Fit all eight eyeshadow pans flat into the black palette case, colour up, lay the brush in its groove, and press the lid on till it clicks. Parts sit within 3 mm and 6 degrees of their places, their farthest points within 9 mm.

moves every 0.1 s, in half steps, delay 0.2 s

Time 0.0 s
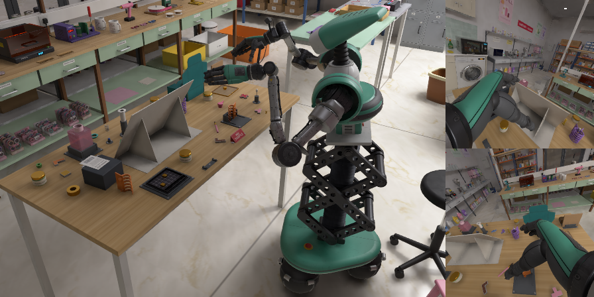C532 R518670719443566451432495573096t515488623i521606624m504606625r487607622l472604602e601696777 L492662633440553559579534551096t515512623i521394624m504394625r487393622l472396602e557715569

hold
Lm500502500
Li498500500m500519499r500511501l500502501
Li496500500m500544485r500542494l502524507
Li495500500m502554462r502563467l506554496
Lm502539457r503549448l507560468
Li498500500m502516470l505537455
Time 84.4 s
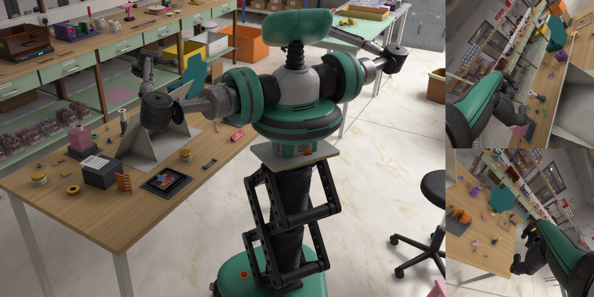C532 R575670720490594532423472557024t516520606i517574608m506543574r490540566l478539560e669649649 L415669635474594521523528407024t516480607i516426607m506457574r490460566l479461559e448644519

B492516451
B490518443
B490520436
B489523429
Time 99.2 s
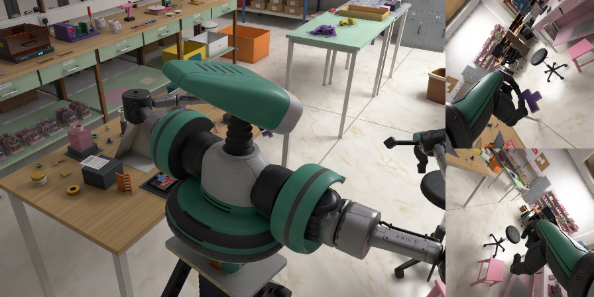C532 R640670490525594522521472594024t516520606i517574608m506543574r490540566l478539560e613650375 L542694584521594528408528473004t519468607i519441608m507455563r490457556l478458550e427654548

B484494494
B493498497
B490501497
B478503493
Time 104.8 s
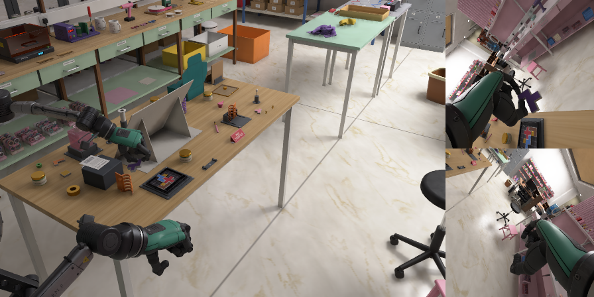C532 R474670402532594509561472574024t516520606i517574608m506543574r490540566l478539560e397650312 L429694530531594515406528517004t519468607i519441608m507455563r490457556l478458550e310654550

B490549487
B489550486
B489551486
B489550486
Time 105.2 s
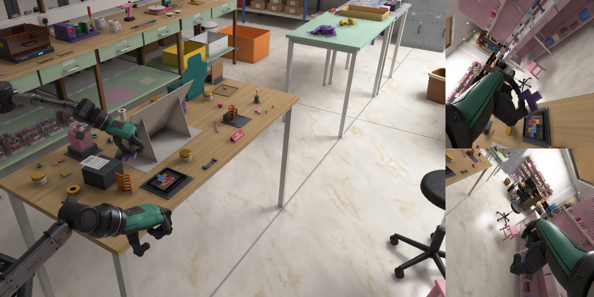C532 R462670414533594507564472572024t516520606i517574608m506543574r490540566l478539560e382650327 L422695544531594514406528521004t519468607i519441608m507455563r490457556l478458550e303654568

B490547488
B491542489
B492537490
B494531491
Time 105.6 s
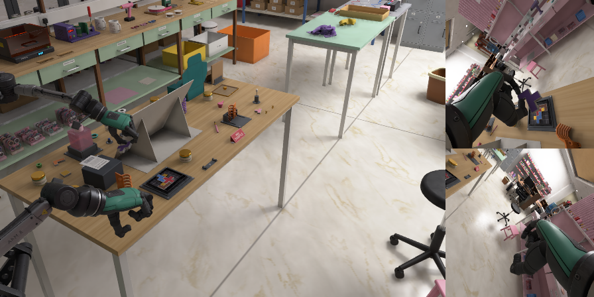C532 R449669428533594506566472570024t516520606i517574608m506543574r490540566l478539560e367650343 L415695559532594513407528524004t519468607i519441608m507455563r490457556l478458550e297654587

B495524493
B497516496
B498507498
hold
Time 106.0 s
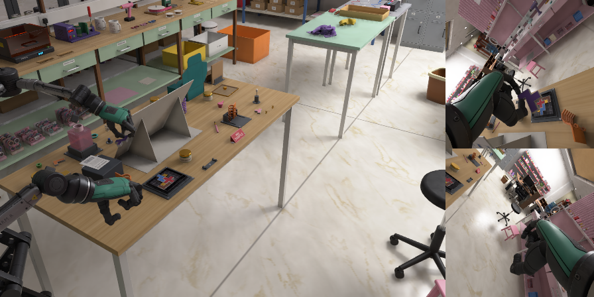C532 R442669437533594505568472568024t516520606i517574608m506543574r490540566l478539560e357650354 L411695569532594512408528527004t519468607i519441608m507455563r490457556l478458550e294654600

hold
hold
hold
hold
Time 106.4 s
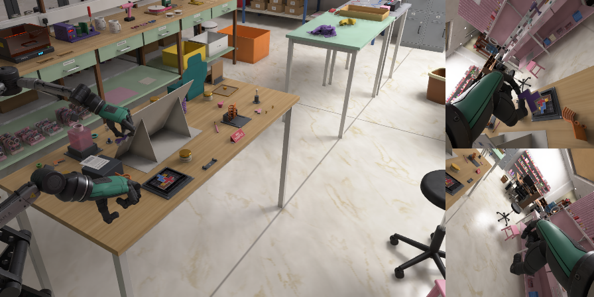C532 R441670437533594505569472567024t516520606i517574608m506543574r490540566l478539560e356650355 L410695569532594512408528527004t519468607i519441608m507455563r490457556l478458550e294654601

L501496505499496502500
L509492505499490502500
L522494513495476501500
L534502525490462501500
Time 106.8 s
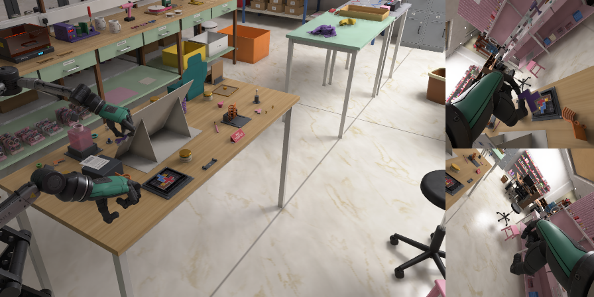C532 R441670437533594505568472567024t516520606i517574608m506543574r490540566l478539560e356650355 L410694570532594512408528526004t519468607i519441608m507455563r490457556l478458550e294654601

L543520537486450496500
L551536544483442493500
L554558546481436489500
L556574547482434487500
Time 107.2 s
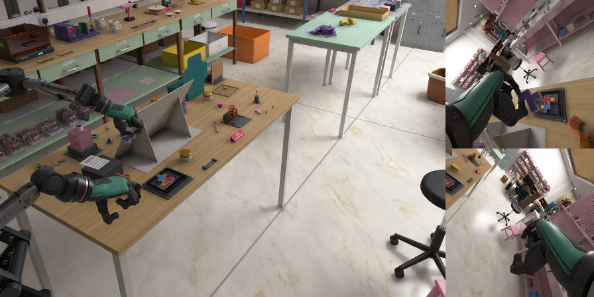C532 R441670437533594505569472567024t516520606i517574608m506543574r490540566l478539560e355650355 L417695575529595513404529500004t519468607i519441608m507455563r490457556l478458550e301656601

L556584547481434496500
L559588546482434508500e596536464
L558588544480436518500
L554586541479442524500
